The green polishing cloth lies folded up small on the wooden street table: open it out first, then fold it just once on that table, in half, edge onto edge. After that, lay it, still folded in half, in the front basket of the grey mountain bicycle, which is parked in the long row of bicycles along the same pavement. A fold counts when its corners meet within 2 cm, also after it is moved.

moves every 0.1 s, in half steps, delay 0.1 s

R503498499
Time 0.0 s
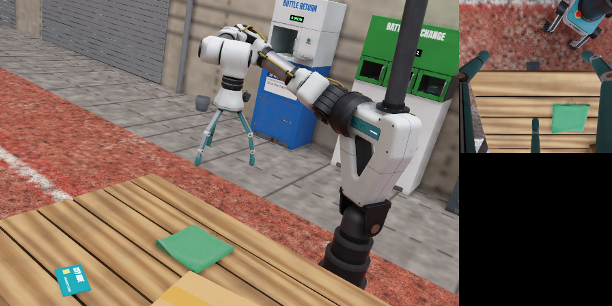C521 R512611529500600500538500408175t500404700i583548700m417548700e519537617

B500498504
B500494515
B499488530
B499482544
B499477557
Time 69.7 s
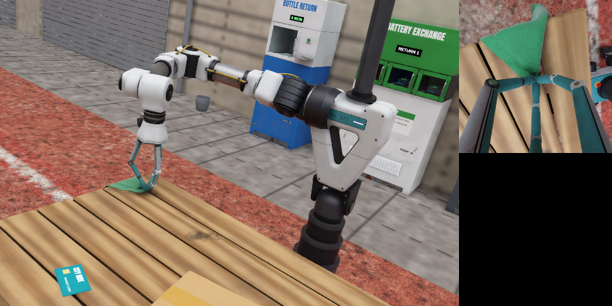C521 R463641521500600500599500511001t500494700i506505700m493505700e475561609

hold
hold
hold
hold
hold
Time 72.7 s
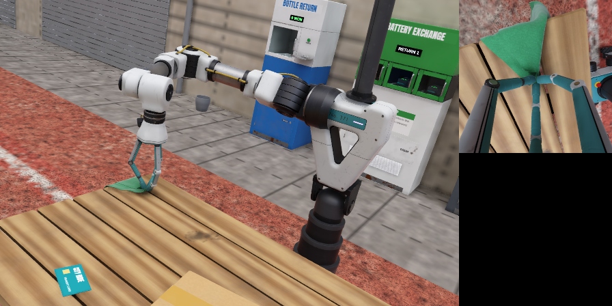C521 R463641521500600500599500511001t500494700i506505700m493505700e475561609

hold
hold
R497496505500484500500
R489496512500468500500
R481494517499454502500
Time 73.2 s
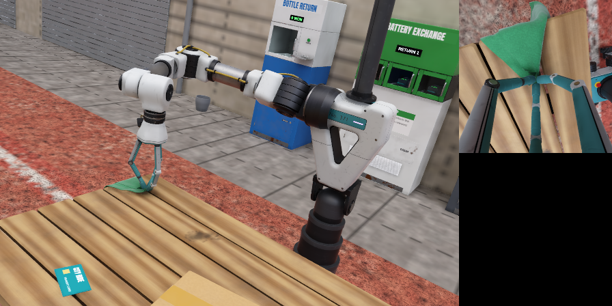C521 R462641521501600500599499515001t500494700i506505700m493505700e475562610

R480494519499450502500
R480494519500448500500
R480496519502448501500
R478496518502448501500
R478496518499448502500
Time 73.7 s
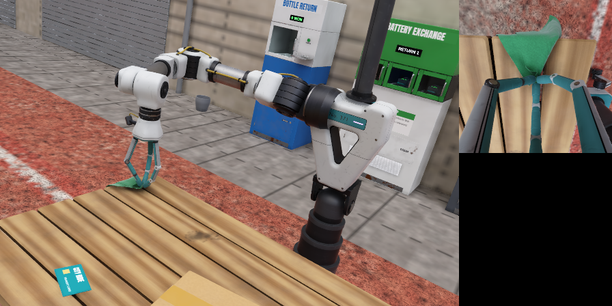C521 R458641525500600500588500548001t500494700i505505700m493505700e476563612

R478496518500448500500
R480496519500448500500
R480496519500448500500
R480494519500448500500
R480494519499448502500
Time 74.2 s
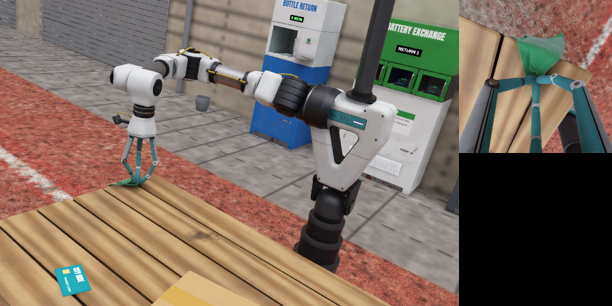C521 R453641528501600500566500575001t500494700i505505700m493505700e478564614

R478494518499448502500
R478496518500448500500
R483496513500450500500
R503498490500458500500e494490490
R525498464500470500500e485482473
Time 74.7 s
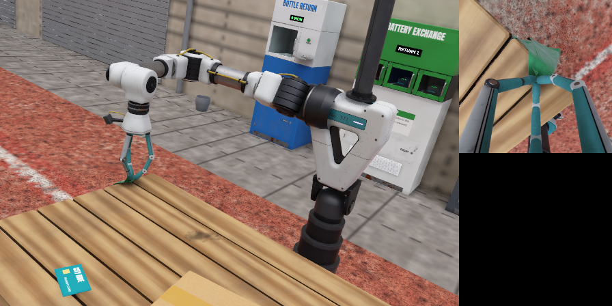C521 R449640532501600500535500594001t500494700i505505700m493505700e478565616

R544500440502478501500e478474458
R551502430502482501500e476474449
R553502427499482502500e479476444
R552502433500484500500e481478448
R539500451498488499500e487484463
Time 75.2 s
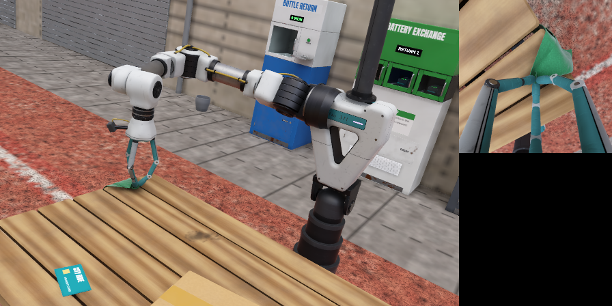C521 R456641520500600500520500598001t500494700i505506700m493505700e474560606

hold
hold
hold
hold
hold
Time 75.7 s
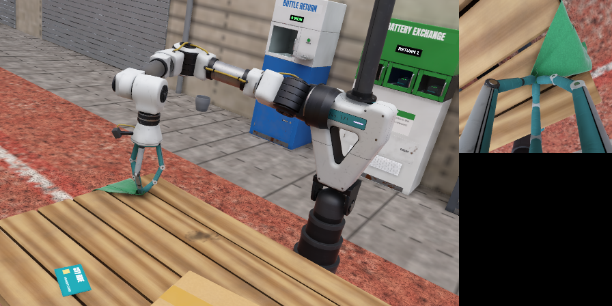C521 R460641515501600500516500599001t500494700i505506700m493505700e473558603

hold
hold
hold
hold
hold
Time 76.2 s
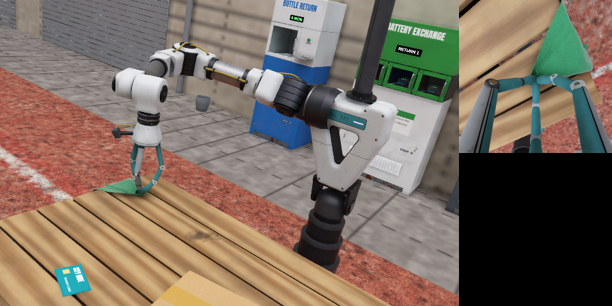C521 R460641515501600500516500599001t500494700i505506700m493505700e473558603

hold
hold
hold
hold
hold
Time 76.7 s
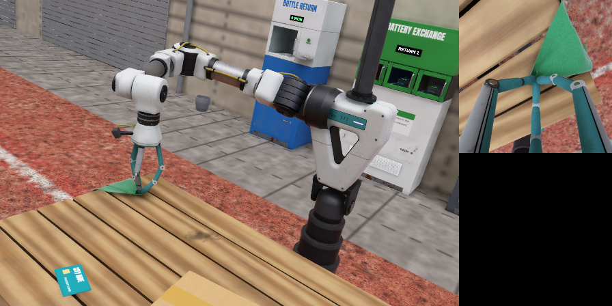C521 R460641515501600500516500599001t500494700i505506700m493505700e473558603

hold
hold
hold
hold
R495494509500486500500
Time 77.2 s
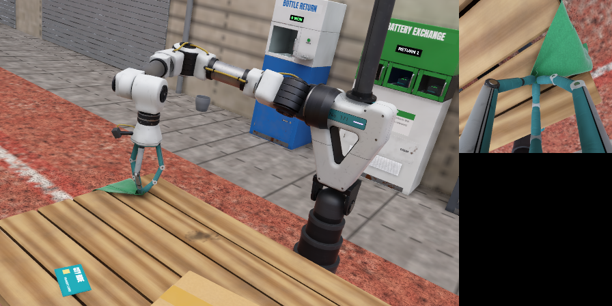C521 R460641515501600500516500599001t500494700i505506700m493505700e473558603

R486492517500472500500
R476492526500462500500
R473492531500456500500
R473492531502456501500
R471492530501454503500
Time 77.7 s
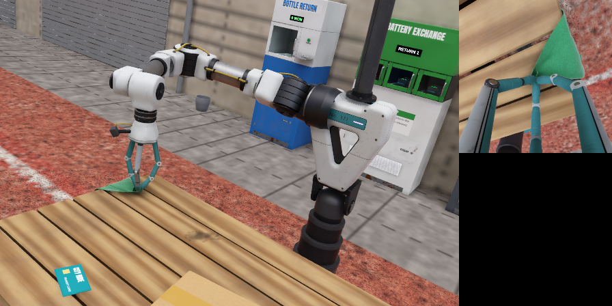C521 R456640519501600500496500600001t500494700i505506700m493505700e474560607

R472492528499456502500
R472492528499456502500
R474490529500456500500
R472490528502454501500
R472490528502454501500
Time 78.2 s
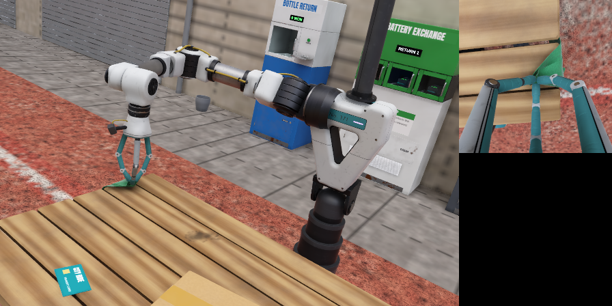C521 R450639525500600500466500594001t500494700i504506700m493505700e476562611

R472492528500454500500
R473492531500456500500
R476492526500458500500
R501498498500474500500
R530502464500492500500
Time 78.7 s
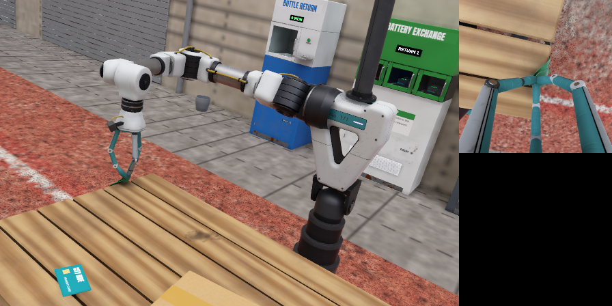C521 R444638530500600500438500578001t500494700i504506700m493505700e477563613

R554508438500508500500e482480460
R565510427502514501500e479478449
R568510426500516500500e480476447
R566510429499516502500e481480445
R548506449
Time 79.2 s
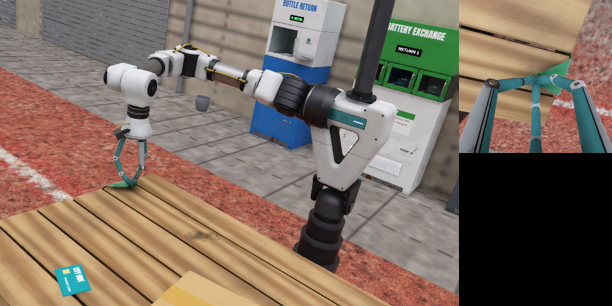C521 R454640519500600501443500582001t500494700i504506700m493505700e473559604

R530502471498508499500
hold
hold
R502498501
hold
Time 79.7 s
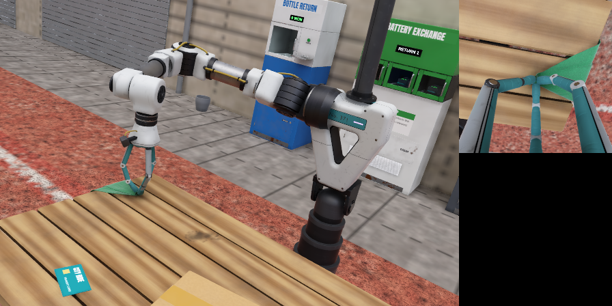C521 R459641513501600500446500584001t500494700i504506700m493505700e472558601

hold
hold
hold
hold
hold
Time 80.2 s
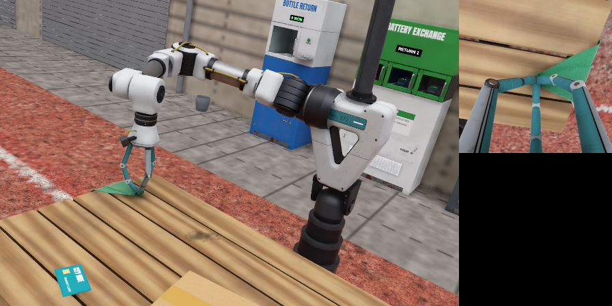C521 R458641513501600500446501584001t500494700i504506700m493505700e472558601

hold
hold
hold
hold
hold
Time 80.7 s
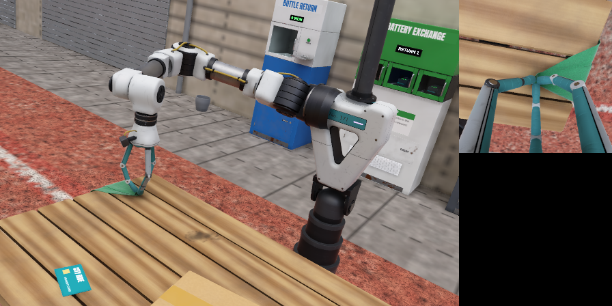C521 R458641513501600500446500584001t500494700i504506700m493505700e473558601

hold
hold
hold
hold
hold
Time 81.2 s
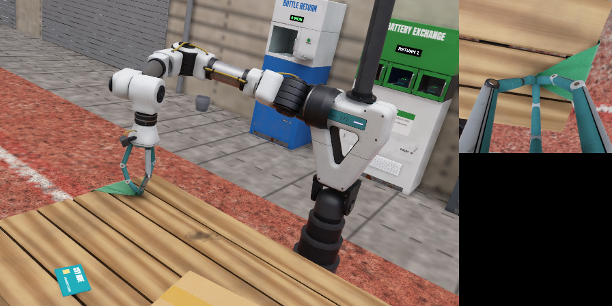C521 R458641513501600500446500584001t500494700i504506700m493505700e473558601

hold
hold
hold
hold
hold
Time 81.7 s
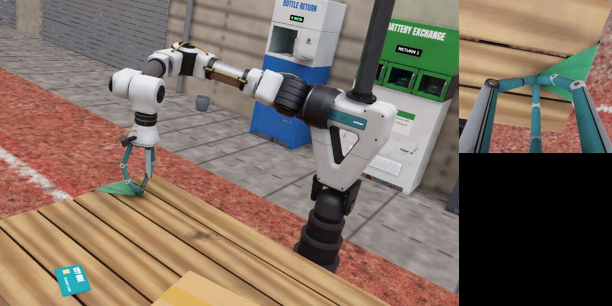C521 R458641513501600500446500584001t500494700i504506700m493505700e473558601

hold
R500498475502504501500
R498498451502510501500
R497498425499514502500
R495498412499516502500
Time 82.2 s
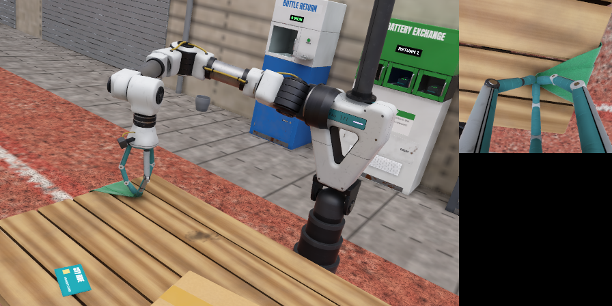C521 R458641508501600501450500586001t500494700i504506700m493505700e471556595

R498498407499516502500
R502498404499516502500e488482404
R506498404500516500500e493482404
R512498406498516499500
R517498406497516501500
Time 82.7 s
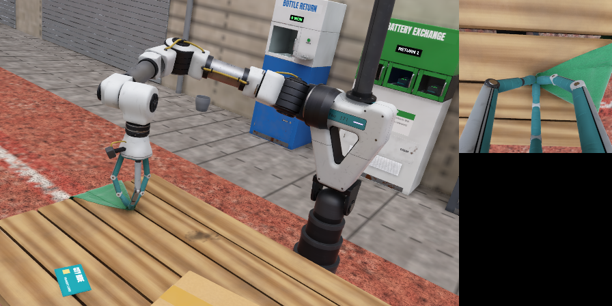C521 R458642489501600501460500591001t500494700i504506700m493505700e469552576

R524498405499516502500
R530498407499516502500
R534498409500518500500
R535498410499518502500
R535498410497516501500
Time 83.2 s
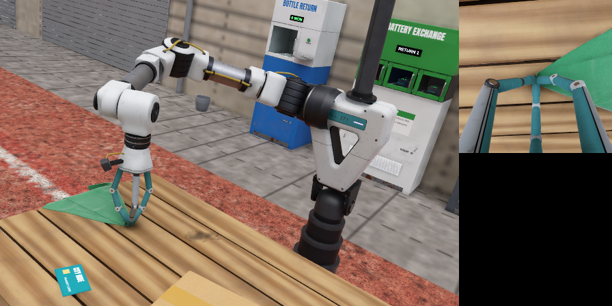C521 R463642470500600501471499596001t500494700i504506700m493505700e470551557

R536496408497516501500e519496410
R538498409498516499500e523498412
R537498411500516500500e526504411
R539498412499516502500e527512409
R541498413500514500500e531512414
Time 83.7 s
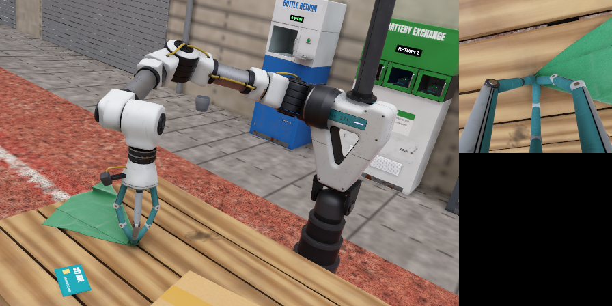C521 R469642452500600500481500598001t500494700i504506700m493505700e474551540

R547498414499512502500
R552500417
R555500421
R551500430
R545500441
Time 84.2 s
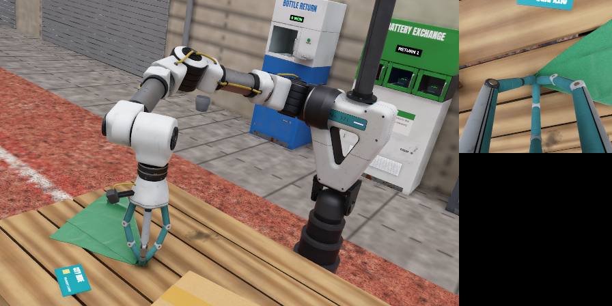C521 R479642434500600500486500599001t500494700i504506700m493505700e482552523

R532500461
hold
R508498493
hold
hold
Rt500515494i485488492m517489492
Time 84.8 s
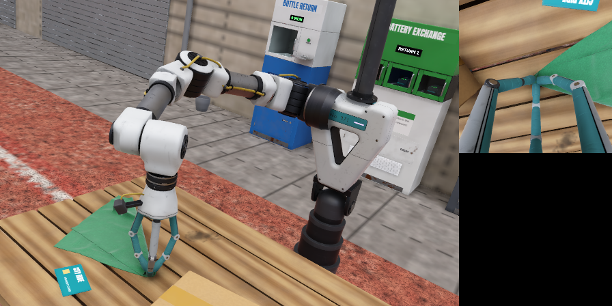C521 R482643430500600500486500599001t500494700i504506700m493505700e484553519

Rt500504497i495494496m507495496
Rt500492499i507501499m496501499
Rt500488499i511503500m491504499
Rt500489500i512504501m490505500
Ri506503501m494503501
Rt500499500
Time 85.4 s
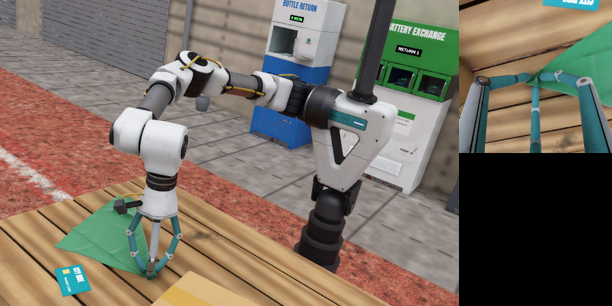C521 R482643430500600500486500599024t500481699i516509700m484509699e484553519

Rt500501500
Ri499500500m501500500
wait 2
R501470503500492500500
R493442508500482500500
R474416522500474500500
R450408538500470500500
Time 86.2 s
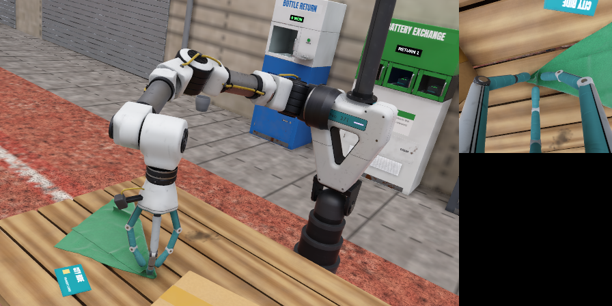C521 R481636431500600500479500598022t500482699i515509700m485509700e484550521

R423420558500470500500
R405436570500470500500
R391460578502470501500
R385476580500470500500e470502557
R383490580502468501500e475506552
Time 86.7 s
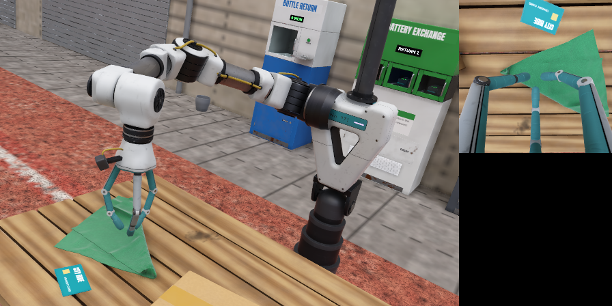C521 R462625444500600500459500591022t500482699i515509700m485509700e478547533

R383496580500468500500
R385502580500468500500
R390506575500470500500
R405510566502470501500
R425510551502472501500
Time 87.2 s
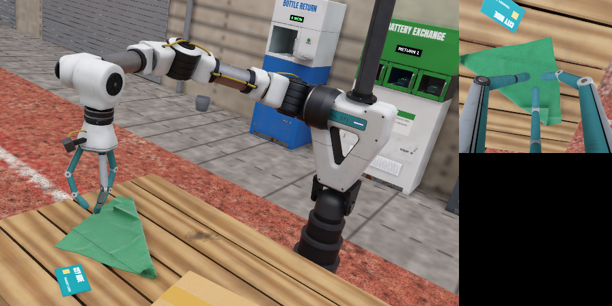C521 R439625459501600500441501581022t500482699i515509700m485509700e474550543

R453506533502478501500
R477502517
R494498506
hold
hold
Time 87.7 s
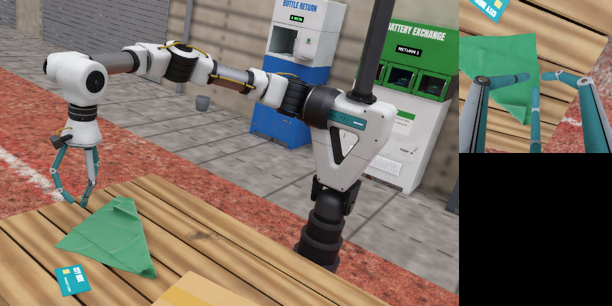C521 R433627464501600500433500575022t500482699i515509700m485509700e473551544

R505522499499502502500
R506548497499504502500
R506574497500506500500
R505584499500506500500
R503574499
R504558500
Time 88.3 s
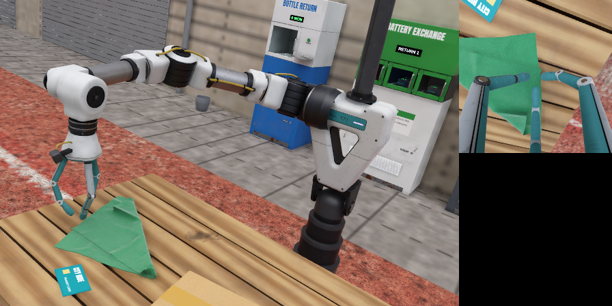C521 R433638463500600500435500576022t500482699i515509700m485509700e472557543

R503532502
R503514502
hold
hold
hold
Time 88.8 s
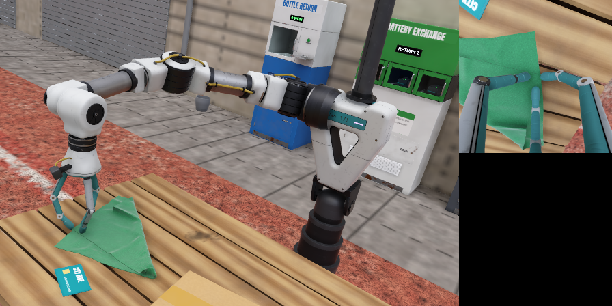C521 R433644463500600500436500577022t500482699i515509700m485509699e472559544

Rt500502500i498498500m502498500
Rt500505500i496497500m504497500
Ri496497500
Rt500505500i495498500m504498500
Rt500505500i495498500m504498500
Ri495498500m504498500
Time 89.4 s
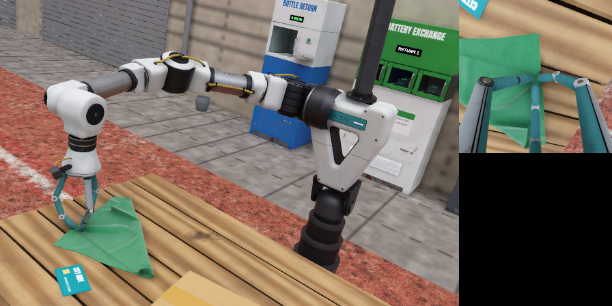C521 R433644463500600500436500577007t500490699i509505700m491505699e472559544

Rt500505500i495497500m504498500
Rt500505500i495497500m504498500
Rt500505500i495497500m504497500
Rt500506500i494496499m505497500
Rt500502499i497498498m506496499
Ri497498498m507496499
Rt500507498i492495497m507496497
Rt500513496i485491494m513492494
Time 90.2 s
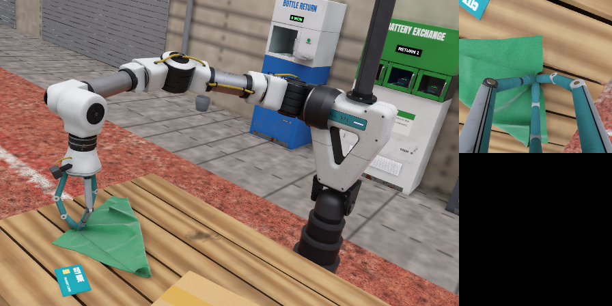C521 R433644463500600500436500577001t500494700i506504701m494505700e472559544

Rt500518494i479488491m519489491
Rt500517493i479487490m519488490
Rt500517493
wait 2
R508488502
R513474505
R518460505
R521450507
R518460505e501480505
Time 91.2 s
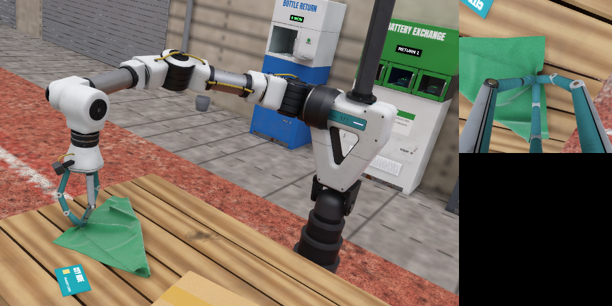C521 R435639464500600500436500577001t500494700i506505700m494505700e472556546

hold
hold
hold
hold
hold
Rt500515494i504501499
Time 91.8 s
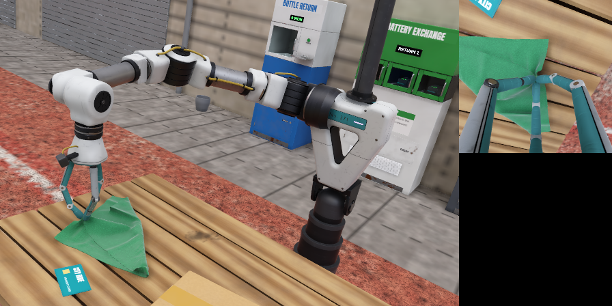C521 R436637464500600500436500577001t500494700i506505700m494505700e472554546

hold
Ri504501499
Ri504501499
Ri504502499
Ri505503500
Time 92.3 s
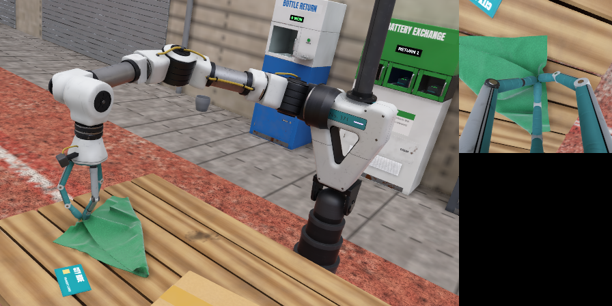C521 R436637464500600500436500577005t500496699i513507699m496507700e472554546

Ri506503500
Ri506503500
hold
hold
hold
Ri496498501
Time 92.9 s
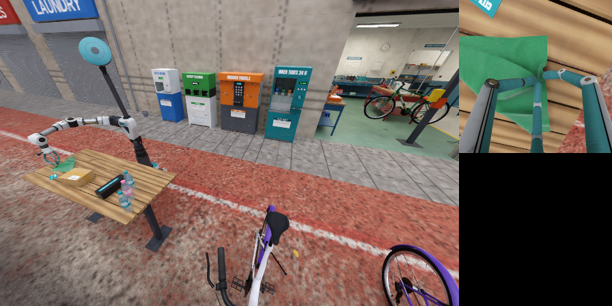C533 R043753578500600500416500554010t500496699i519511699m496507700e053671667

Ri494497499
Ri494497499
Ri493496498
Ri494497499
Ri495497499
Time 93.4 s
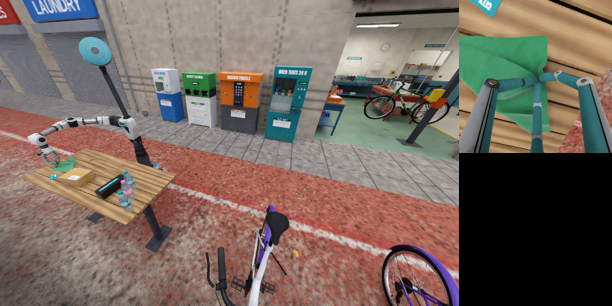C533 R043753578500600500416500554003t500496699i510506698m496507700e053671667

Ri495497499
Ri495497499
Ri495497499
Ri494497499
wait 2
R508468506498500504500i493496498
R518440513494498508500
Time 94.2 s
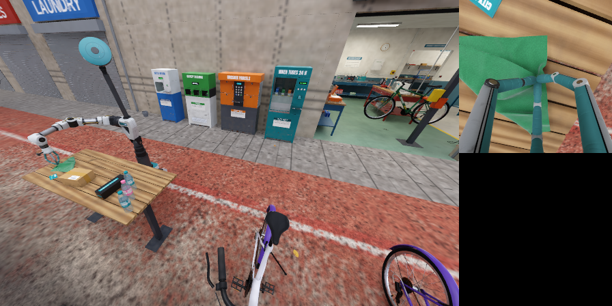C533 R043753578500600500416500554001t500496699i507504698m496507700e053671667

R539414530491494517500
R559406549487492521500t500513495
R578414566485490525500
R592428578484490526500
R602446585485490528500e480456579
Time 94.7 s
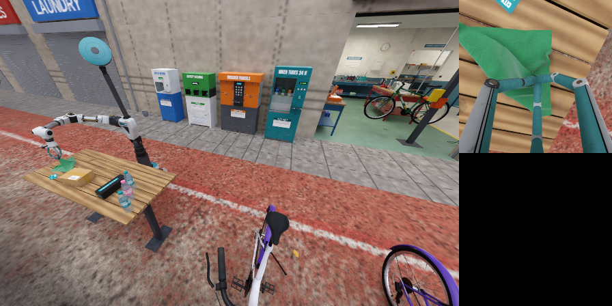C533 R053737586486599491414493550001t500496699i507504698m496507700e048660681

R609462590486490526500e488460566
R610478591486490526500e493466554
R613490594486490526500e496470542
R611504596486490526500
R612516593486490526500
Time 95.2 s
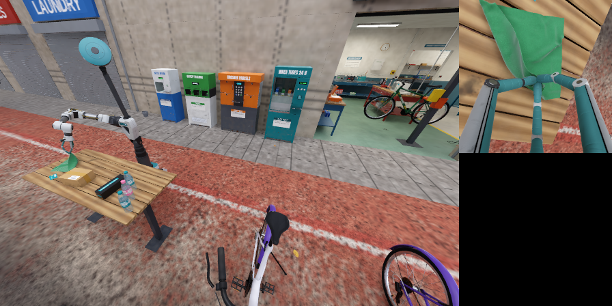C533 R073732603469593479413481546001t500496699i507504698m496507700e047652691

R609530590485490525500
R606542590485490525500
R602556585485490525500e536478430
R595568581486490526500
R585582571486490526500
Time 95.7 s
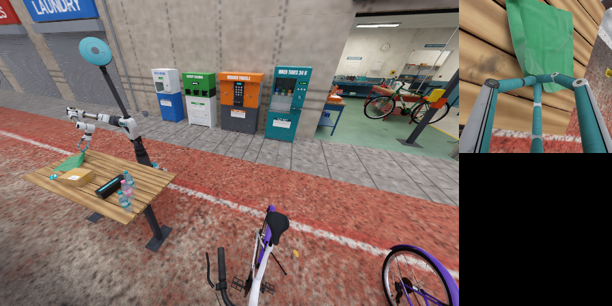C533 R092740620454582467415470542001t500496699i507504698m496507700e053647681

R572592562486490524500
R552592544488492519500
R533580529
R518554516496498507500
hold
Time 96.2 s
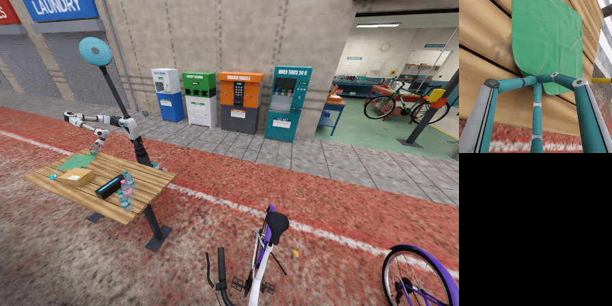C533 R102757627446574459417462541001t500496699i508504698m497507700e067655655

hold
hold
hold
R503498500t500494500i501501501m495498500
Rt500487501i506504502m489500500
Rt500481500i511507501m483503499
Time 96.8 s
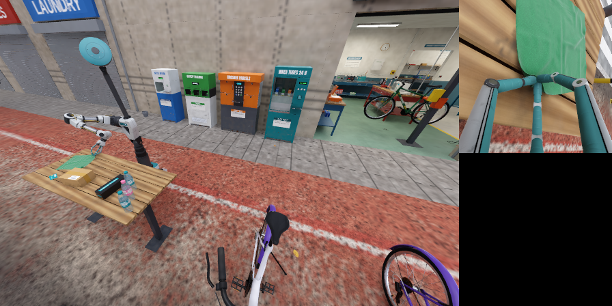C533 R102758628446573458417462541006t500490699i509505699m493505699e067656654

Rt500487500m487505500
Rt500497500i504502500m496503501
Rm501501501
Rt500504499i494496498m506498499
Rt500509497i486492496m512494496
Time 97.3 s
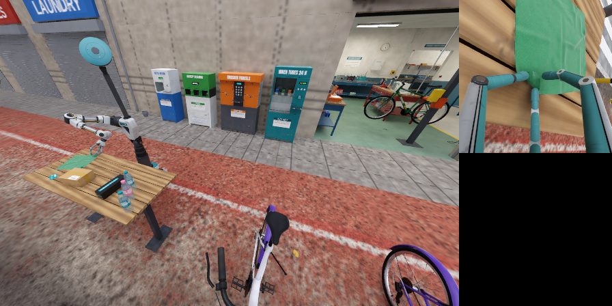C533 R102758628446573458417462541027t500480700i517510700m482510700e067656654

Rt500510497i486492496m513493496
Rt500505499i494497498m506497498
Rt500501501i500500501m500500501
Rt500499502i502501502m498501502
Rt500499501i502502502m498502502
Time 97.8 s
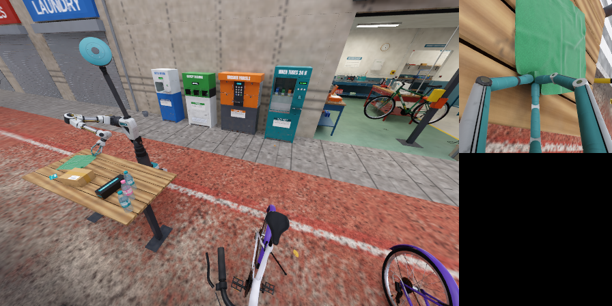C533 R102758628446573458417462541005t500488698i506503697m492504697e067656654

Ri501501501m499501501
hold
R507484504503502494500t500500501i501500501m499500501e488482522
R514460509509506486500t500499501
R515426510512510478500
R508396506515512472500t500498500i505503500m497502500
